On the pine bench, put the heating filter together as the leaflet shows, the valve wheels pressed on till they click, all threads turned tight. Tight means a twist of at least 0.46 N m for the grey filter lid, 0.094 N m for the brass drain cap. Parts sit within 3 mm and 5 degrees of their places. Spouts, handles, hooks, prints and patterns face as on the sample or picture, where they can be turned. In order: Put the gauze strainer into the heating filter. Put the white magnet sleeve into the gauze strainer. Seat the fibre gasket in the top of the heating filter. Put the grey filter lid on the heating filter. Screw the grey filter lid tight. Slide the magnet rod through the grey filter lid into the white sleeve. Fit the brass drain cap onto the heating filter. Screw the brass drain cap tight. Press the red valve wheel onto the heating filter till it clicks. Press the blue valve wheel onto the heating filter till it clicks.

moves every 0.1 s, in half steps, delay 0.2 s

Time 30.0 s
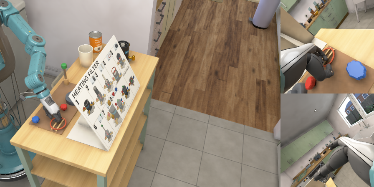C545 R321650430596506528528486405096t515488623i521606624m504606625e239719439 L413778475500600500418500558004t518467606i518440608m506456574e377727562

Li500505500
Lt500499500i500505500
Lt500498500i500505500
Lt500497500
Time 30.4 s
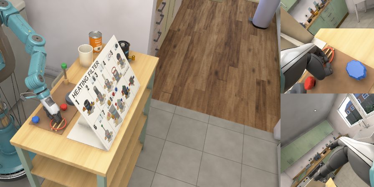C545 R321650430596506528528486405096t515488623i521606624m504606625e239719438 L413778475500600500418500558000t518463606i519446608m507456574e377727562

Lt500501499i500501499
Lt500499498i500501498m500500497
Lt500498498i501503498
Lm500500497
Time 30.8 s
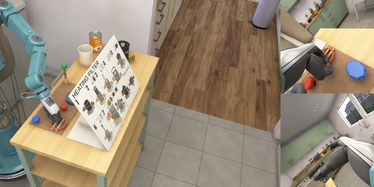C545 R321650430596506528528486405096t515488623i521606624m504606625e239719438 L413778475500600500418500558000t518464606i519447608m507456574e377727562

Lm500500497
L500498500m500500497
L500488500
L501474504500498500500e511482505
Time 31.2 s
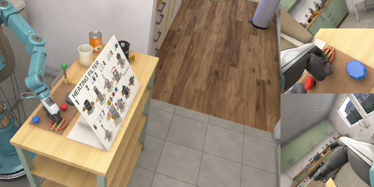C545 R321650430596506528528486405096t515488623i521606624m504606625e239719438 L413778475500600500418500558000t518464606i519448608m507456570e378727562

L503450523502494500500
L506428545502492500500
L511426566500490500500
L515432584500490500500
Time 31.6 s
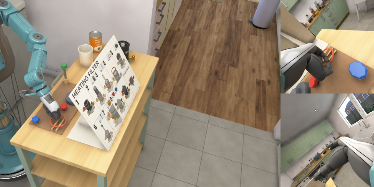C545 R321650430596506528528486405096t515488623i521606624m504606625e239719438 L414771479500600500417500556000t518464606i519448608m507456569e383723567

L520442595500490502500
L524446598500488502500e543482586
L527452601501488502500e536480583
L531456602502488500500e529482585
